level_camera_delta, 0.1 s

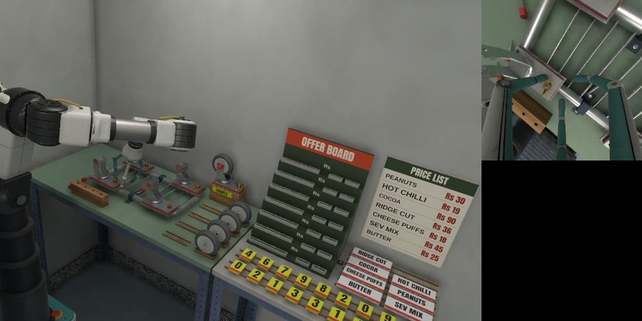R -393 927 1504, -26 96 12, 86 29 -41, 63, tips 0 -41 200, 32 18 199, -32 18 199. Base. Camera 981, 6 45 89, 99 -13 0

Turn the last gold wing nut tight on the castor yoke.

R519500484500500500499t500503499i500500500m499500500 B500500500
